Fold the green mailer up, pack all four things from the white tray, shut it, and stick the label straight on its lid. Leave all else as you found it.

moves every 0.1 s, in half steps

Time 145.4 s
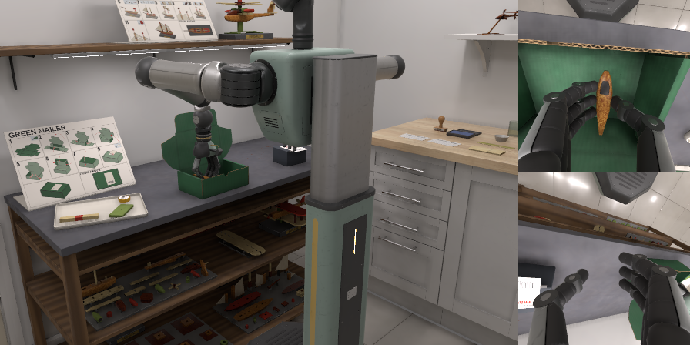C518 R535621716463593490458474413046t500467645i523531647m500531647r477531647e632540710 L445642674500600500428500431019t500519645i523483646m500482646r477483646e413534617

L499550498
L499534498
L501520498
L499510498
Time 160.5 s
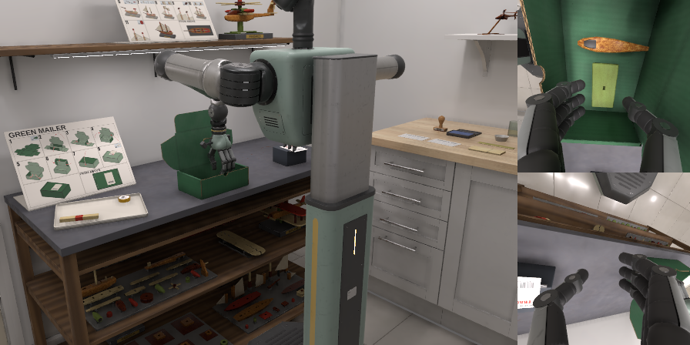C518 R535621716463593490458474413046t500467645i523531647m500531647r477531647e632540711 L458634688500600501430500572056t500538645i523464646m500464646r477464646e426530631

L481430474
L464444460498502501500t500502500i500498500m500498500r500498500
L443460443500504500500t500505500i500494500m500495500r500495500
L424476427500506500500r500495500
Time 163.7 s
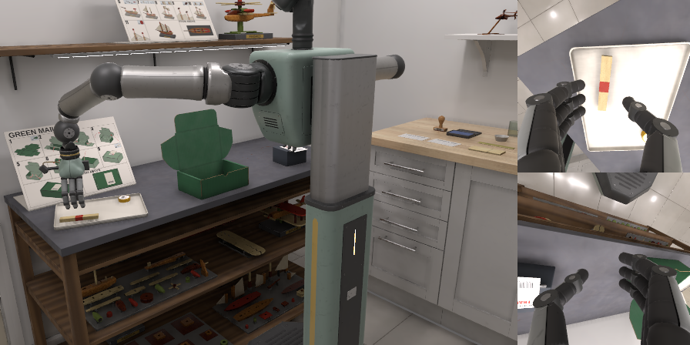C518 R535621716463593490458474413046t500467645i523531647m500531647r477531647e632540710 L345636602500600500475500597053t500537645i523466646m500466646r477466646e398534560

L502528501t500488500i500511500m500511500r500511500e497520511
L502530499t500497499i500501500m500501500r500501500e497518513
Re497504503 L502532499t500499500i500500501m500500501r500501500e498520515
L502534499t500498500i500502500m500502500r500502500
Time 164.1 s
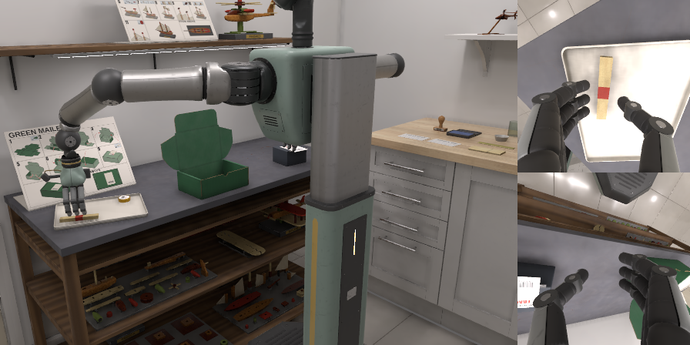C518 R535622715464593490458474413046t500467645i523531647m500531647r477531647e632539711 L345644603500600500476500597042t500530645i523471647m500471647r477471646e398538562

L501532498t500498500i500501500m500501500r500501500
L502522499t500494499i500503499m500503499r500503500
L504518499t500498500i500502500m500503500
L502514499i500501500m500501500r500501500
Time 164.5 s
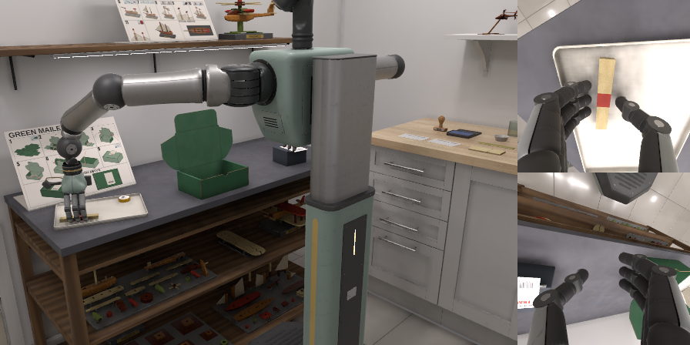C518 R535621716464593490458474413046t500467645i523531647m500531647r477531647e632540710 L345649603500600500476500597035t500527644i523474646m500475646r477474646e398541563

L502508499t500496499i500503500m500503500r500503500
Lt500499500i500502500m500501500r500501500
Lt500497500i500501500
Lt500494499i500503500m500503500r500503500
Lt500491498i500504499m500505499r500505499
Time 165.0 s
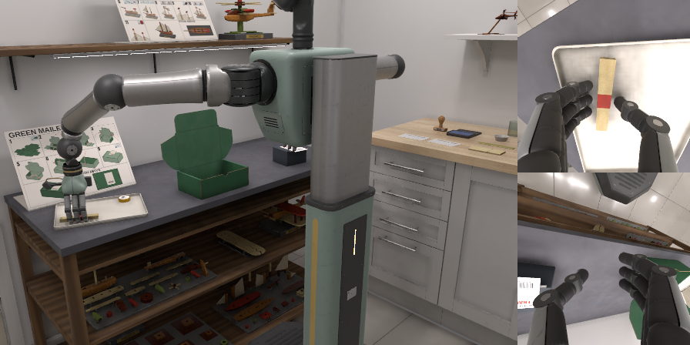C518 R535621716463593490458474413046t500467645i523531647m500531647r477531647e632540711 L345649602500600500476500597031t500524644i523476646m500476646r477475646e398542564

Li500505499
Lt500493498i500504499m500505499r500505499
Li500504500m500504500r500504500
Lt500496499m500504500r500504500
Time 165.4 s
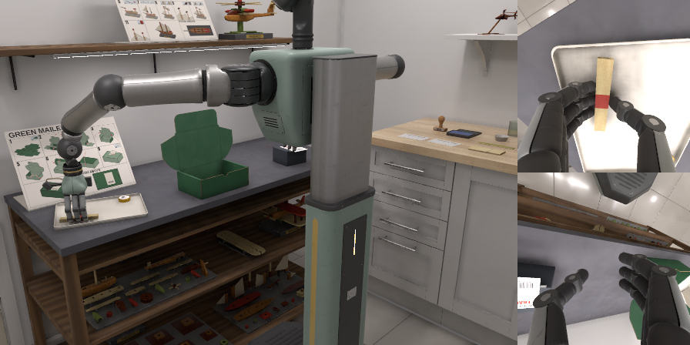C518 R535621716464593490458474413046t500467645i523531647m500531647r477531647e632540711 L346650603500600500476500597019t500516642i523480645m500480645r477480645e398542564

Li500503500m500504500
L500502500t500496500i500503500r500503500
Lr500503500
Lt500496499m500504499
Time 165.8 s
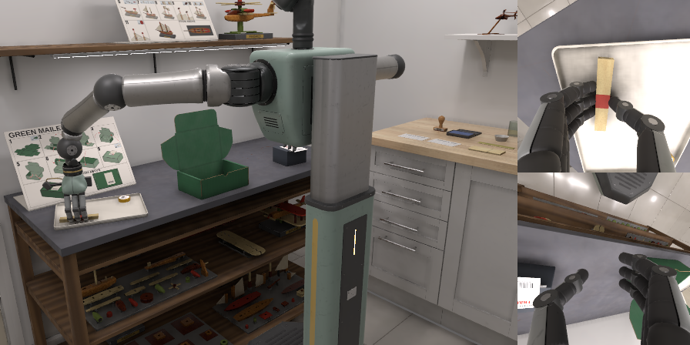C518 R535621716463593490458474413046t500467645i523531647m500531647r477531647e632540711 L345649603500600500476500597017t500516643i523481646m500481646r477481646e398542564

Lt500495498i500504499r500504499
Lm500505499
hold
L502492499
L500476500
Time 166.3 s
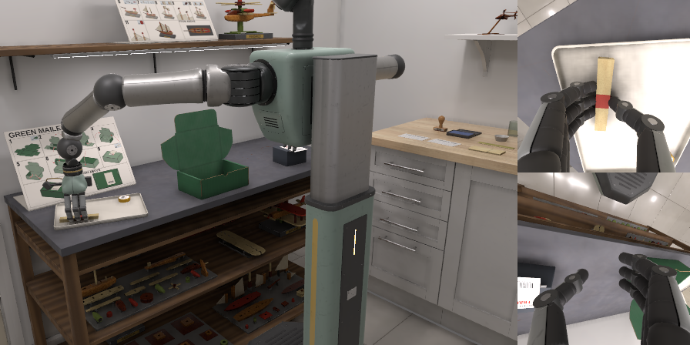C518 R535621716464593490458474413046t500467645i523531647m500531647r477531647e632540711 L346649603500600500476500597016t500516643i523482646m500482646r477482646e398542563

L499460498
L503450497500498500500
L511438501500490500500
L522430506500476500500
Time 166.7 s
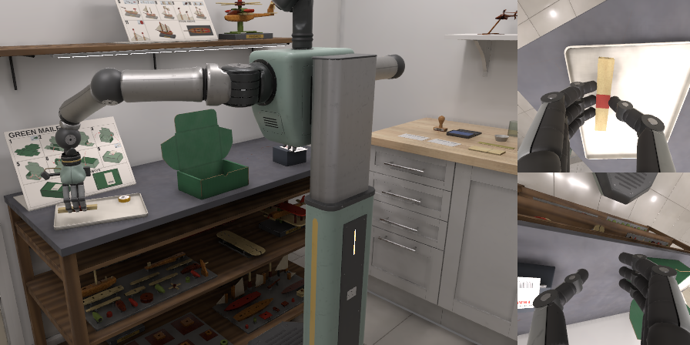C518 R535621716464593490458474413046t500467645i523531647m500531647r477531647e632540710 L346639603500600500473500596016t500516643i523482646m500482646r477482646e398537560

L534432518500462500500
L544446532500452500500
L560460552500444500500
L583468575500436500500e499482519
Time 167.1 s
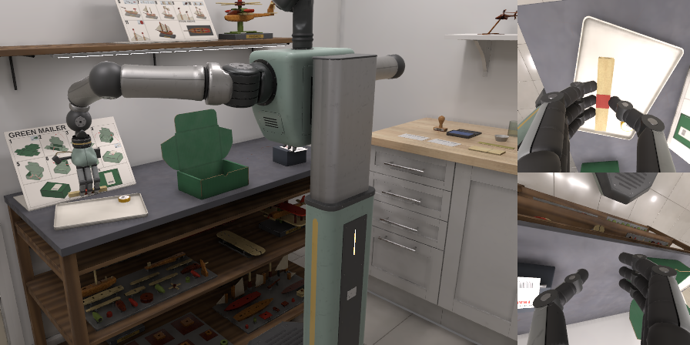C518 R535621716464593490458474413046t500467645i523531647m500531647r477531647e632540710 L355627610500600500441499581016t500516643i523482646m500482646r477482646e399533556

L600472593499430498500e497478542
L611474604499424498500e496486555
L613484604502422499500e499482565
L606490593502422499500e504470574
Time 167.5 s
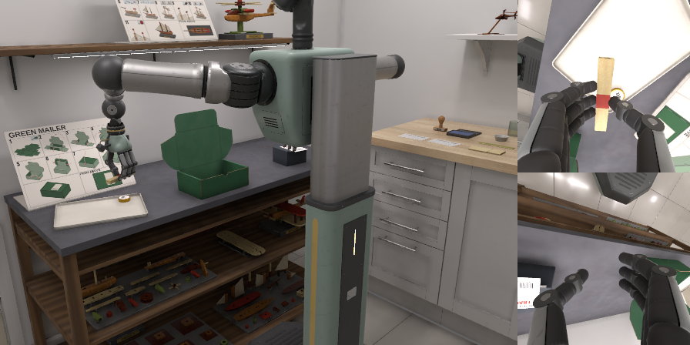C518 R535621716464593490458474413046t500467645i523531647m500531647r477531647e632540711 L378622632499600500408499538016t500516643i523482646m500482646r477482646e399528566

L608492568501420498500e504478561
L615498533501418498500e502496529
L620500513502420499500e501502518
L619498517502428499500e506490538
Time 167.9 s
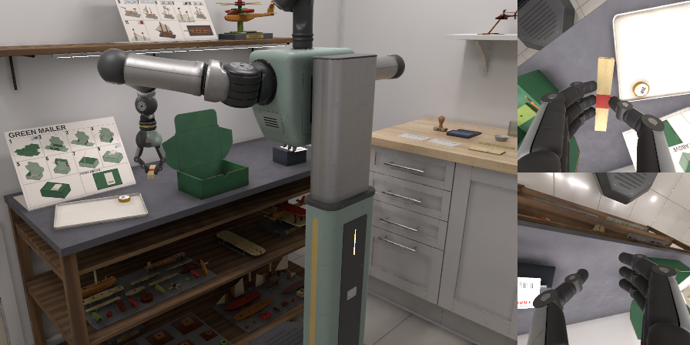C518 R535621716464593490458474413046t500467645i523531647m500531647r477531647e632540710 L403622643499600500402499479016t500516643i523482646m500482646r477482646e399525574

L611498534501438498500e513474563
L596500557499454498500e520478588
L589502575499464498500e523494599
L584504581499472498500e527508600
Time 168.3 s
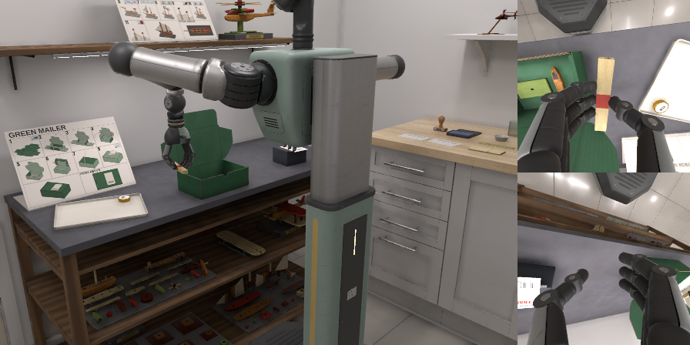C518 R535621716463593490458474413046t500467645i523531647m500531647r477531647e632540711 L425622655499600499416499445016t500516643i523482646m500482646r477482646e403522592

L584506581501476498500e536510600
L584506581502480499500
L585506585502484499500
L586508588502490499500e567498602
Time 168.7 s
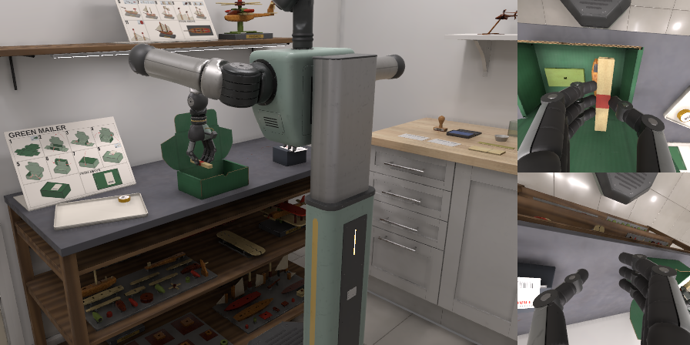C518 R535621716463593490458474413046t500467645i523531647m500531647r477531647e632540710 L443623674500600500426500433016t500516643i523482646m500482646r477482646e412524614

L575508579502494499500e570488589
L539504543
L511500509
hold
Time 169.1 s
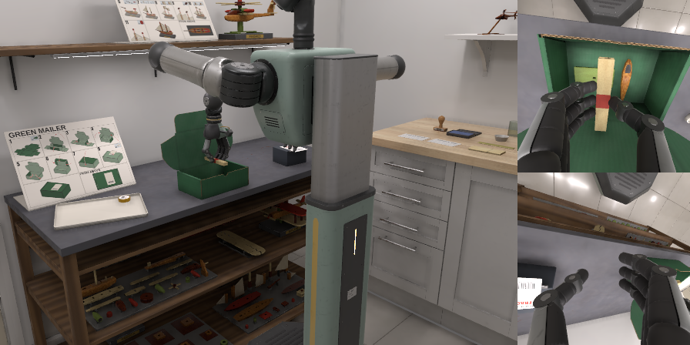C518 R535621716463593490458474413046t500467645i523531647m500531647r477531647e632540711 L454625685500600500428500431016t500516643i523482646m500482646r477482646e422523626

hold
L499498496500500500500
hold
L501508496
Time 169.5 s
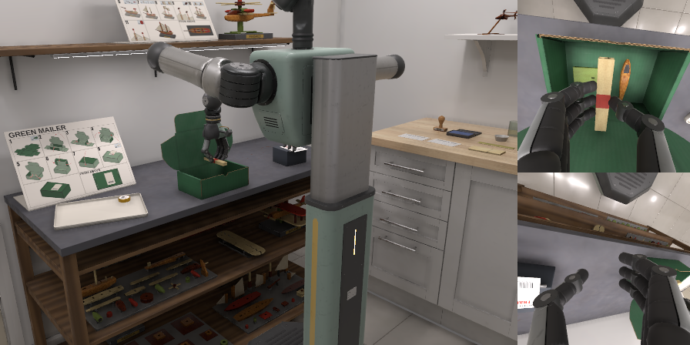C518 R535621716463593490458474413046t500467645i523531647m500531647r477531647e632540710 L453625685500600500428500431016t500516643i523482646m500482646r477482646e422523626

L499522490
L499532488
L499536490500502500500
L500542494
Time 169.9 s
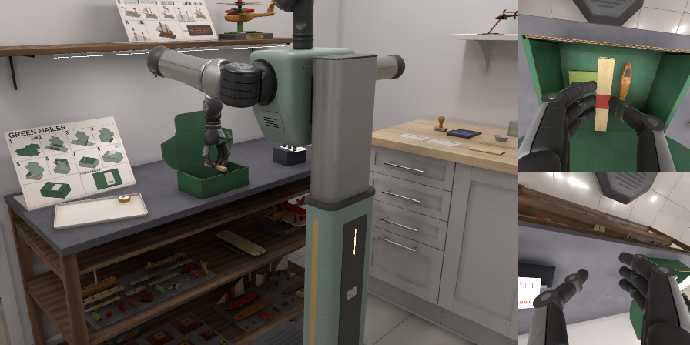C518 R535621716463593490458474413046t500467645i523531647m500531647r477531647e632540711 L453631683500600500427500431016t500516643i523482646m500482646r477482646e421527626

L501548498
L501550498
L499548496
L499540498
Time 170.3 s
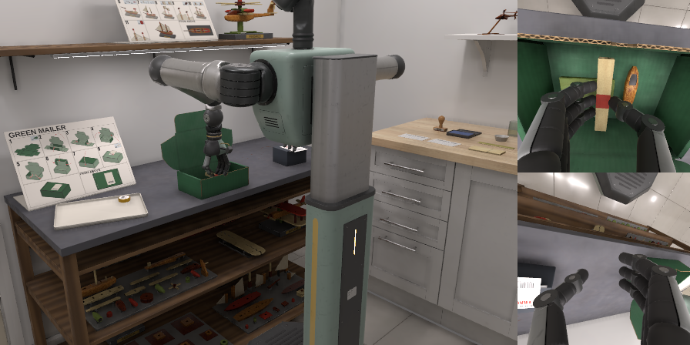C518 R535621716463593490458474413046t500467645i523531647m500531647r477531647e632540711 L453642683500600499427500431016t500516643i523482646m500482646r477482646e422534628

L501526498
L501516496e504506505
L499510498i500502500m500503499r500502500
Lt500498499i500501500m500502500r500501500
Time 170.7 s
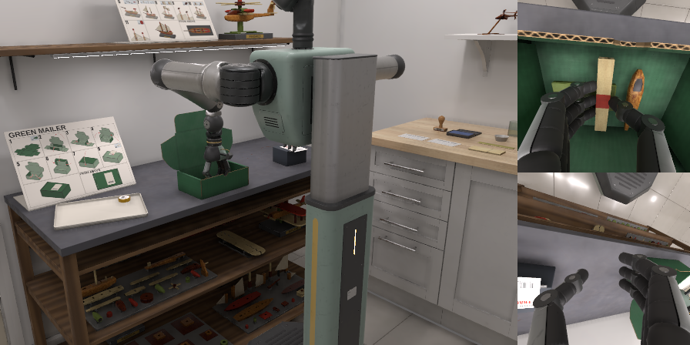C518 R535621716463593490458474413046t500467645i523531647m500531647r477531647e632540711 L454647684500600500427500431016t500516643i523482646m500482646r477482646e423537629

L501500496t500501500i500500499m500499500r500500499
Li500499500r500499500
Lt500501500m500499500
Lt500501500i500498500m500499500r500499500
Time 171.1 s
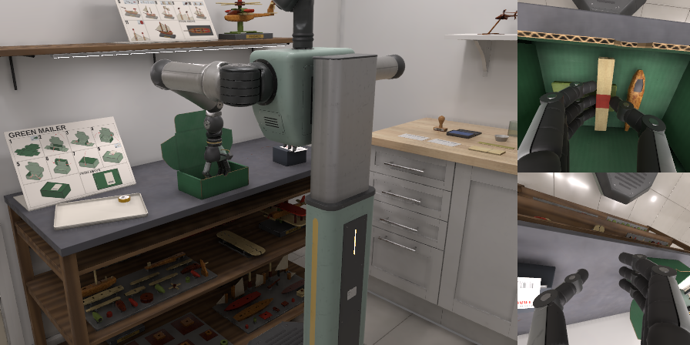C518 R535621716463593490458474413046t500467645i523531647m500531647r477531647e632540711 L454647683500600500427500431019t500518643i523481646m500481646r477481646e422537629

L499498498t500502500i500498500m500497500r500498500
Lt500504500i500497500m500495500r500497500
Lt500503500m500496500
Lt500504500i500498500r500498500
Lt500504501i500498500r500498500
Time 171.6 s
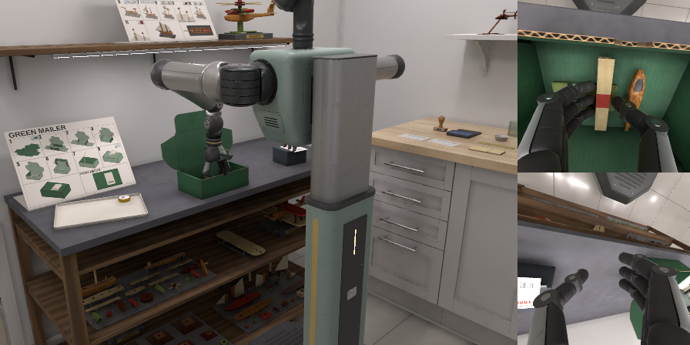C518 R535621716463593490458474413046t500467645i523531647m500531647r477531647e632540711 L454647683500600500427500431028t500522643i523478646m500477646r477478646e422537629

hold
Lt500503501
Li500499501m500499501r500499501
Lt500502501
hold
L499476498m500499500
L499446498
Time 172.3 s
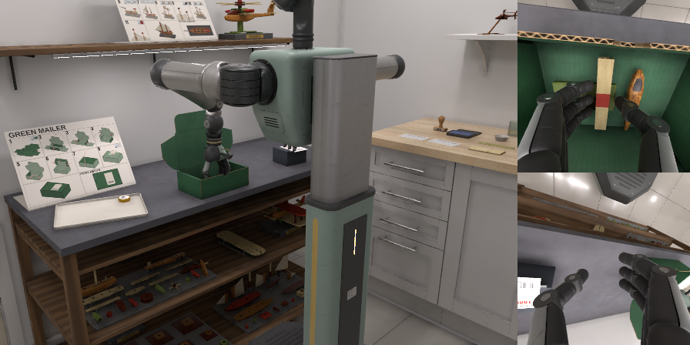C518 R535621716463593490458474413046t500467645i523531647m500531647r477531647e632540711 L453645683500600500427500431032t500526645i523476647m500476647r477476647e422536628

L498424494
L494418487
L481424474e481448468
L464440458r500499500e474458457
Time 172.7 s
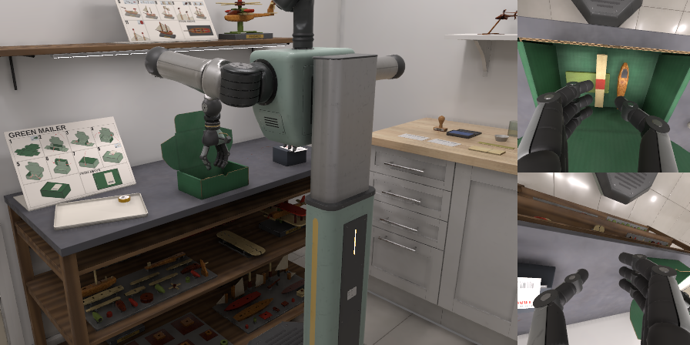C518 R535621716463593490458474413046t500467645i523531647m500531647r477531647e632540710 L452629681500600500427500431032t500526645i523476647m500476647r477476647e419525623

L438458438500504500500t500504500i500496500m500496500r500496500e456466431
L416474421500508500500t500507500i500492500m500493500r500493500e450476414
L397482404500512500500t500511500i500489500m500490500r500490500e446482392
L384486395498516501500t500512500i500488500m500489500r500488500e448488377
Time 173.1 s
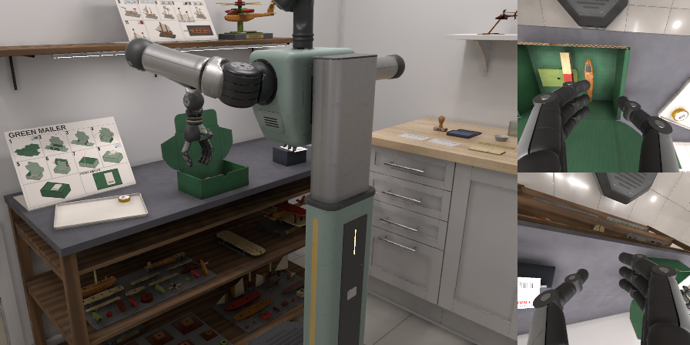C518 R535621716463593490458474413046t500467645i523531647m500531647r477531647e632540711 L435622665500600500424500436043t500531645i523470647m500470647r477470647e408519603

L385490397498518501500t500513500i500488500m500488500r500488500e459492379
L391496405500518500500t500513500i500488500m500488500r500488500e472498389
L381498429500516500500t500513500i500488500m500487500r500488500e485498413
L365500454498514501500t500513500i500488500m500488500r500488500
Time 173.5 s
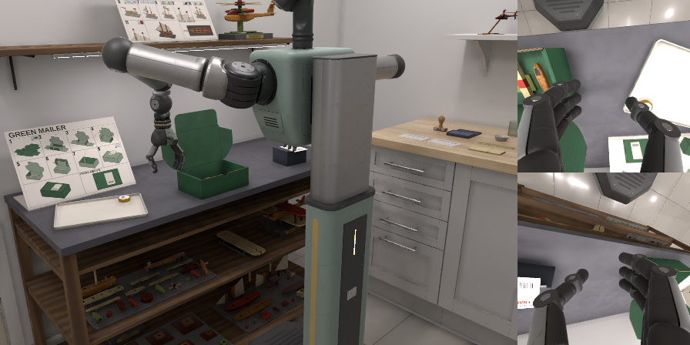C518 R535621716463593490458474413046t500467645i523531647m500531647r477531647e632540710 L409621645500600501416501446071t500545645i523456647m500456647r477456647e401518578

L364502481498518501500t500510500m500491500r500491500
L369506498499522502500
L385532511499534502500e496536540
L402566521501548502500e496562553
